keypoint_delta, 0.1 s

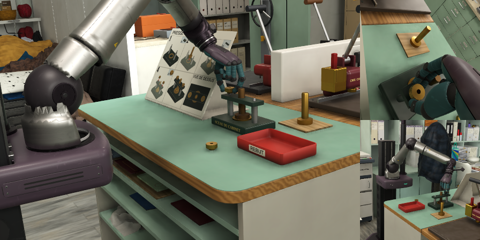R 131 272 1309, 0 100 0, 89 0 -47, 25, tips 15 26 125, 24 66 126, 6 66 126, -10 40 66, -22 39 60. Camera 382, -2 27 96, 100 7 0

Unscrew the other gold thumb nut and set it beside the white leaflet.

R500500500512500490488500510t501507498i499497499m500496498r500500500l501501499
